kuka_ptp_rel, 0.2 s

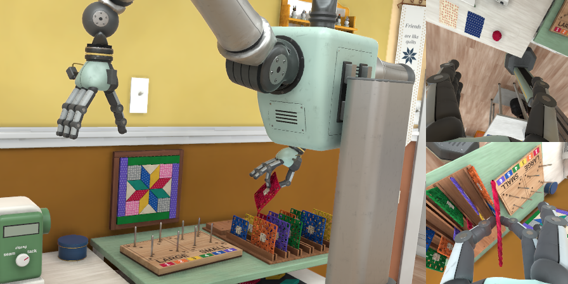R joints 75 98 -107 122 -37 3 57, 377 -372 242, 29 40 -87, 54 68 50, 1, tips 0 -9 144, 23 78 145, 0 10 146, -23 78 145. L joints 11 124 -7 129 -71 29 -141, 341 444 485, 0 0 -100, 0 -100 0, 126, tips 0 76 145, 23 -74 147, 0 -74 147, -23 -74 147. Torso joints 927. Base. Camera -561 1167 635, 61 -78 -14, -77 -63 8

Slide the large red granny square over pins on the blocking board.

R: PTP_REL {A1 -3.24, A2 -4.23, A3 -4.04, A4 2.40, A5 14.15, A6 -7.70, A7 3.10}
R: GRIP(0.0)
L: PTP_REL {A1 -0.10, A2 0.00, A3 0.07, A4 -0.04, A5 0.02, A6 0.00, A7 0.01}
